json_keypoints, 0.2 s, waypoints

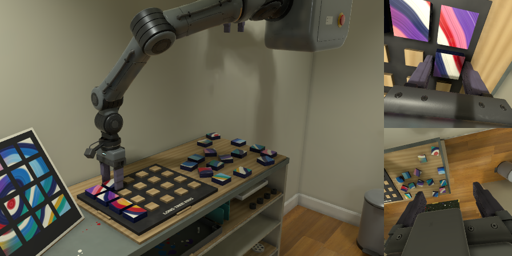R 407 -157 508, 0 0 -100, 0 -100 0, 94. L 361 564 42, 0 0 -100, 100 0 0, 58. Base. Camera -545 1195 577, 63 -71 -31, -75 -66 1
{"right": {"points": [406.8, -157.0, 628.3, 406.8, -100.1, 508.2, 406.7, -214.1, 508.3]}, "left": {"points": [360.4, 563.7, 161.9, 399.6, 564.1, 42.0, 321.5, 564.3, 41.8]}, "base": [0.0, 0.0, 0.000]}

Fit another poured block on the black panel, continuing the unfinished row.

{"right": {"points": [406.8, -156.9, 628.3, 406.8, -100.0, 508.2, 406.7, -214.0, 508.3]}, "left": {"points": [360.4, 563.6, 175.8, 399.7, 564.2, 55.9, 321.6, 564.3, 55.7]}, "base": [0.0, 0.1, 0.000]}
